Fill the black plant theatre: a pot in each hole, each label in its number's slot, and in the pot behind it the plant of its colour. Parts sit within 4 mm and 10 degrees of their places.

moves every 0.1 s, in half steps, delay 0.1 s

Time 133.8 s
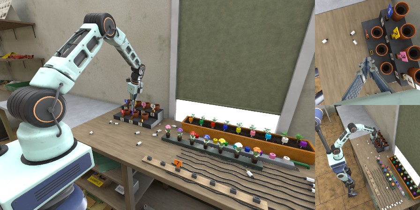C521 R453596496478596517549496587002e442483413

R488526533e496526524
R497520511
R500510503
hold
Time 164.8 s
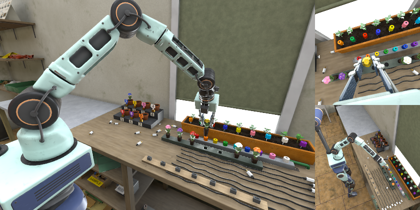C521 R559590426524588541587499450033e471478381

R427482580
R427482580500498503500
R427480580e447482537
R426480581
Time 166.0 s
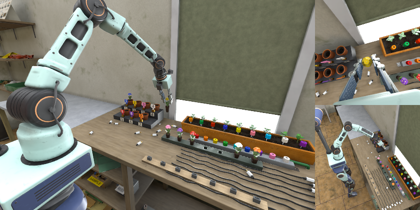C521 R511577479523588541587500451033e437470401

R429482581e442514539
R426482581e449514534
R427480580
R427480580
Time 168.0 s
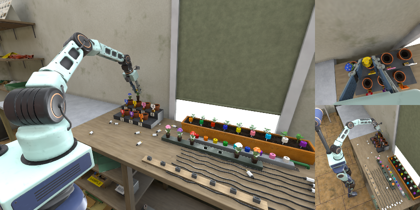C521 R459579537523588541587500451033e409498429

R501508499
R503518500
R501526501
R501528501
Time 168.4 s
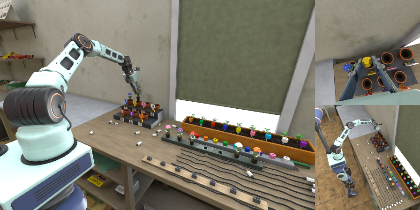C521 R460582537523588541587500451033e409499430

R500528500
R500528500
R500528500
R500526500
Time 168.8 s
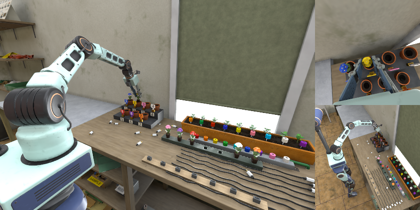C521 R460588537523588541587500451033e410501430

R500516500
R500506500
R500506500
hold
hold
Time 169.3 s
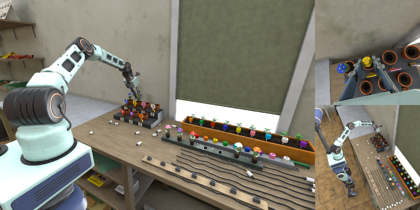C521 R460590537523588542587500451033e410502431

R500502500500500500500
hold
hold
hold
R500500500
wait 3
R500500500500500500519
hold
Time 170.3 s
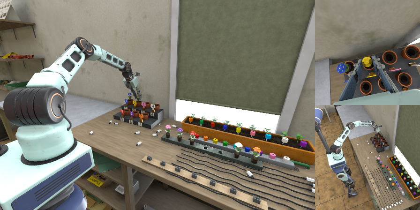C521 R460590537523588542587500451033e409502431

hold
hold
R500498500
R500490500499500501500
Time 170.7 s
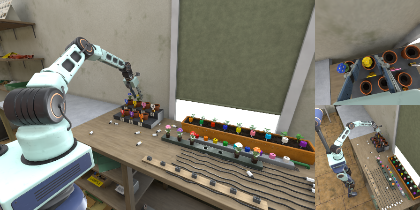C521 R460590537523588542587500451052e409502431

R501476499
R504448496
R507426490
R515420473
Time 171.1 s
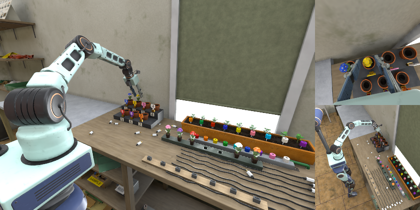C521 R460582537523588541587500451052e410497428

R526428450497500500500
R540446428
R547470415
R552492410499502501500
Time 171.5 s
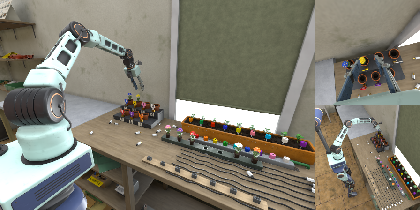C521 R467568524523588541587500451052e412482418

R553506409
R554518408497500500500e519460460
R553524409
R550528412496500501500
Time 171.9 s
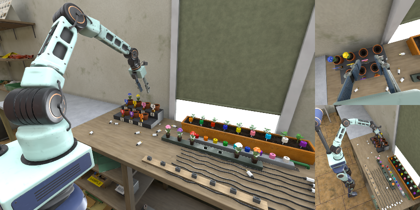C521 R477569506523589540587500451052e415474411

R552530410
R552532410
R550532412
R552532410
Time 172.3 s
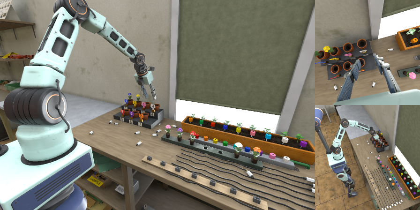C521 R490577484522589539587500451052e425466400

R550532412496500501500
R553532409
R550532412
R550532412
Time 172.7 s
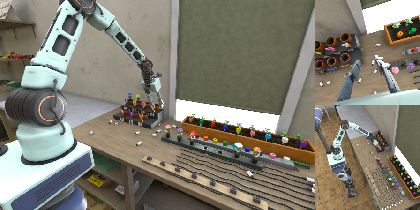C521 R501584464521590538587500451052e436464392

R550536412e548500471
R546540422499500501500e549506476
R539542432
R525540455
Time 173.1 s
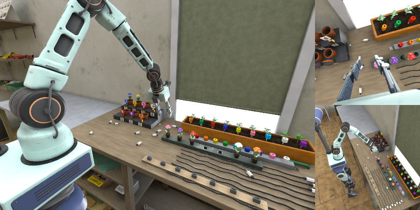C521 R510591448521590537587500451052e445464387

R513532479
R503522494
R501512499
hold
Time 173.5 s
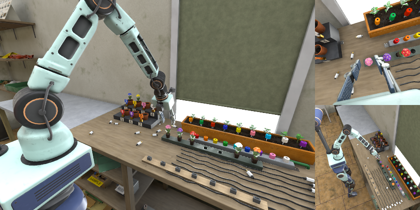C521 R514598441521591537587500451052e453467385

hold
R500500500
R500510500
R501522501
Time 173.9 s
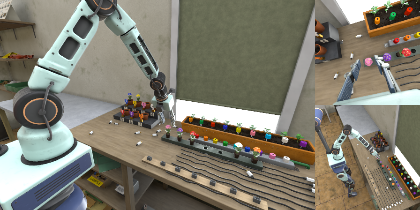C521 R514599441521591537587500451052e453467385

R501538501
R500548500
R501542499
R500528500
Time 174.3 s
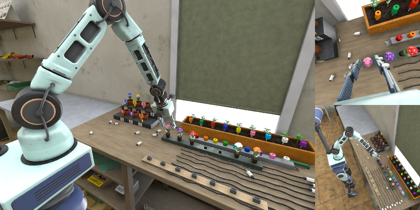C521 R514608441521591537587500451052e461472384

R499514501
R500506500
hold
hold
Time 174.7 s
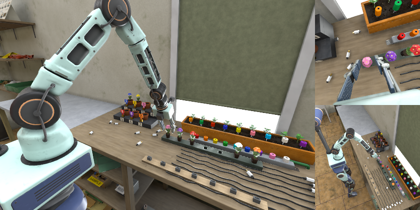C521 R514610441521591537587500451052e463473383

R500500500500500500479
hold
hold
hold
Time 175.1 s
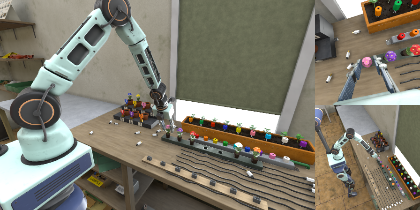C521 R514610441521591537587500451033e463473383

hold
R500490500
R500474500
R496456504
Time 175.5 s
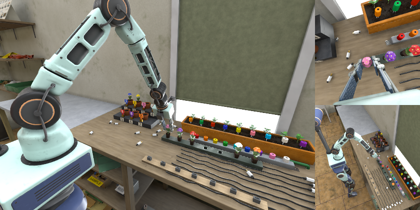C521 R514608441521591537587500451033e461471384

R493444513
R485436535
R475434560
R467444577
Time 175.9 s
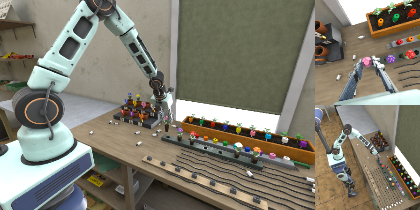C521 R511594449521590537587500451033e447466389

R464454585
R461462588
R460464589e447512546
R460464592
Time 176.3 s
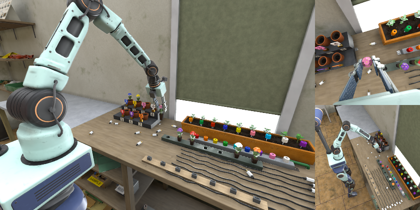C521 R504586465521591537587500451033e438466395

R463468589500500500500
R463466592
R461468591
R460466592
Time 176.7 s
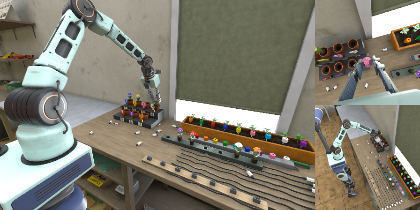C521 R494577488521591536587500451033e426471407

R461466591
R461468591
R460472592
R461480594
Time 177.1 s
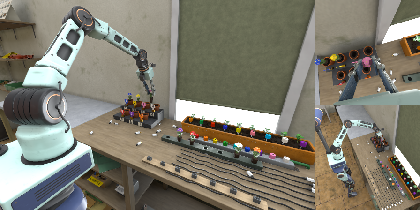C521 R486571508521591536587500451033e421479416

R461492591
R468516575
R478534557
R488540533e496538524
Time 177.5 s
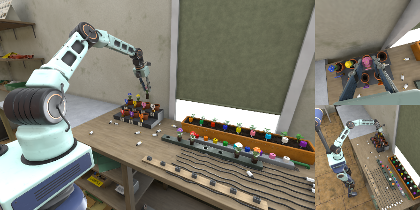C521 R479572524521591536587499451033e420489423

R497534511
R500520500
R501512499
hold
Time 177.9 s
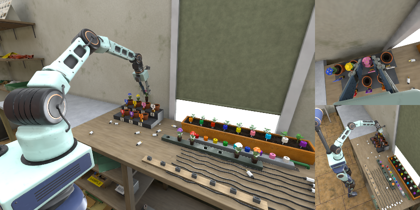C521 R478579527521591537587500451033e420494427

hold
hold
R500508500
R501518501
R501526501
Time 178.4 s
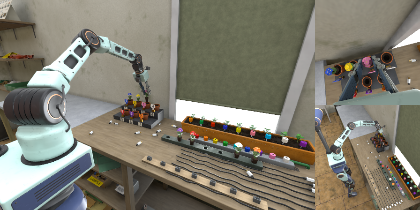C521 R478580527521591537587500451033e420495427

R501528501
R500532500
R500532500
R500528500
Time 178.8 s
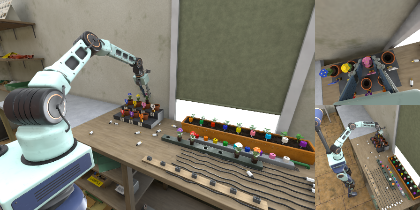C521 R478587527521591537587500451033e420498429

R500524500
R500518500
R500508500
hold
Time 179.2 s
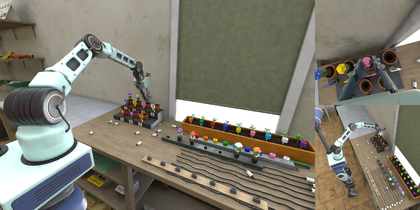C521 R478591527521590537587500451033e421499429

hold
R500504500499500501519
hold
hold
